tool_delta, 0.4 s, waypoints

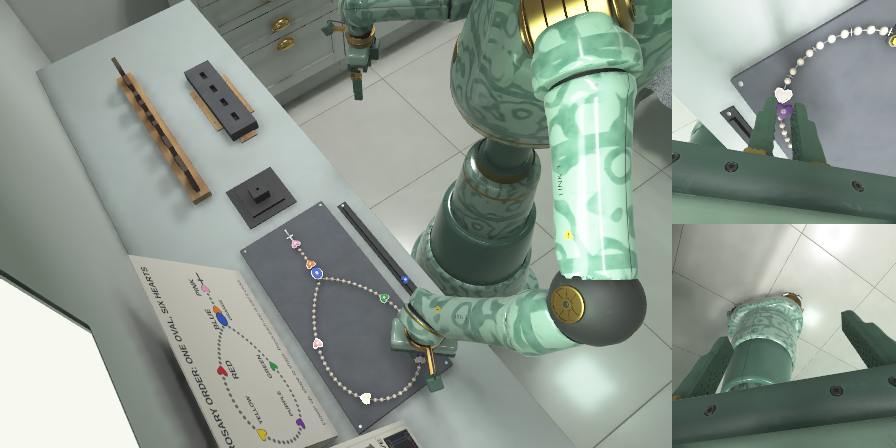R -17 934 973, 0 100 0, 21 0 98, 110. L 74 967 270, 0 100 1, -99 0 14, 16. Base. Camera 1895, -8 86 50, 100 9 0

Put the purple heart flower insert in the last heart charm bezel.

R500501500 L501499505500500499484 B500500500
